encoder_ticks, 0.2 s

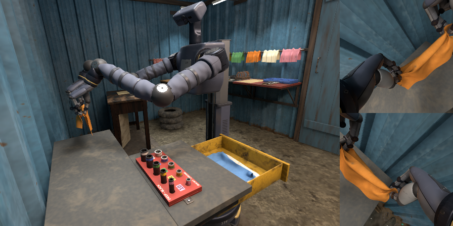R joints 68 16 -46 66 43 -76 15, 723 -106 991, 2 0 -100, 95 31 2, 0, tips 16 29 123, 24 44 123, 5 42 123, -10 42 56, -22 41 51. L joints 67 15 -50 77 33 -86 39, 686 79 991, 1 0 -100, -100 5 -1, 0, tips 17 -40 123, 25 -53 125, 5 -54 124, -10 -43 56, -22 -42 51. Torso joints 683. Base. Camera 600 961 1207, -34 -89 -29, -93 37 -5
2825,2229,1530,2796,2534,1187,2213,0,16,29,123,24,44,123,5,42,123,-10,42,56,-22,41,51,2807,2217,1481,2920,2419,1070,2493,0,17,-40,123,25,-53,125,5,-54,124,-10,-43,56,-22,-42,51,683,0,0,2048

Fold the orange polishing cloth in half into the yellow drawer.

2819,2235,1531,2813,2533,1181,2220,0,16,45,118,20,37,120,5,37,120,-10,42,56,-21,41,51,2802,2220,1481,2934,2417,1064,2498,0,17,-58,116,22,-43,121,5,-46,120,-10,-43,56,-21,-42,51,683,0,0,2048
